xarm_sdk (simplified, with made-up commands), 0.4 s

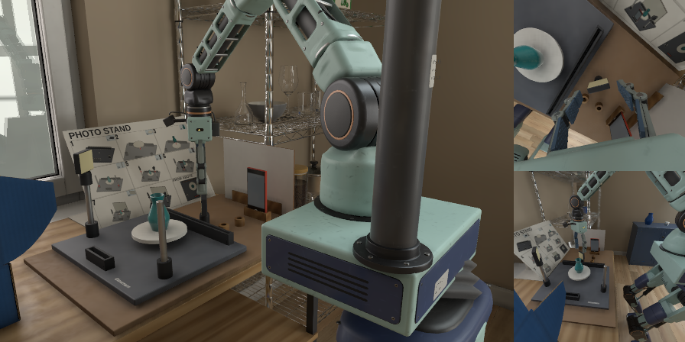R 564 -125 872, 1 0 -100, 76 -65 1, 80. Base. Camera -255 569 1189, 64 -72 -26, -75 -66 -1
arm.set_servo_cartesian([564.0, -125.4, 871.5, 179.5, -0.4, 49.8])
arm.set_gripper_position(491)
base.move(0.0, 0.0, 0.0)

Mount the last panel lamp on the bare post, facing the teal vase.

arm.set_servo_cartesian([559.7, -125.3, 836.4, 179.6, -0.4, 49.7])
arm.set_gripper_position(418)
